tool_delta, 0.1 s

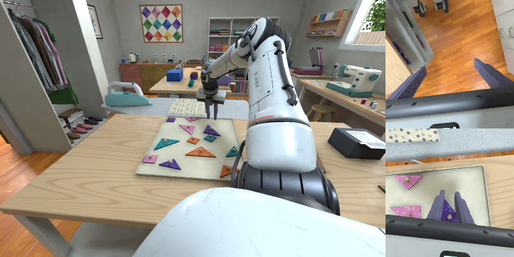R 104 357 747, 13 93 35, 94 0 -34, 26. L -459 56 -101, 0 100 0, -37 0 -93, 128. Base. Head -68 30. Camera 418, 0 50 87, 100 0 0

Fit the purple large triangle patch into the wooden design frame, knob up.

R484502500500488500500 L500499500 B500500500
